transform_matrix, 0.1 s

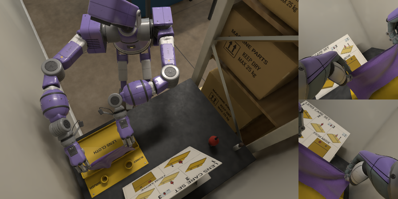R 768 -216 140, 35 18 -92, 82 42 39, 0, tips 16 43 122, 20 56 124, 4 56 124, -12 53 122. L 673 -34 139, 40 6 -92, -85 -35 -39, 0, tips 17 -42 122, 21 -57 125, 4 -57 125, -12 -53 122. Base. Camera 924 71 1110, -45 2 -90, 6 100 -1
right matrix: -0.455 0.819 0.350 0.768 0.891 0.417 0.182 -0.216 0.003 0.395 -0.919 0.140; gripper: 0.000; thumb: 0.016 0.043 0.122; index: 0.020 0.056 0.124; middle: 0.004 0.056 0.124; ring: -0.012 0.053 0.122
left matrix: 0.347 -0.850 0.396 0.673 -0.934 -0.351 0.065 -0.034 0.084 -0.392 -0.916 0.139; gripper: 0.000; thumb: 0.017 -0.042 0.122; index: 0.021 -0.057 0.125; middle: 0.004 -0.057 0.125; ring: -0.012 -0.053 0.122
base: 0.000 0.000 0.000

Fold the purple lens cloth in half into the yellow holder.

right matrix: -0.457 0.813 0.361 0.781 0.889 0.418 0.184 -0.211 -0.001 0.405 -0.914 0.145; thumb: 0.016 0.049 0.120; index: 0.021 0.050 0.122; middle: 0.004 0.055 0.123; ring: -0.012 0.054 0.122
left matrix: 0.341 -0.847 0.408 0.687 -0.936 -0.348 0.058 -0.026 0.093 -0.401 -0.911 0.145; thumb: 0.017 -0.048 0.120; index: 0.021 -0.051 0.123; middle: 0.004 -0.055 0.123
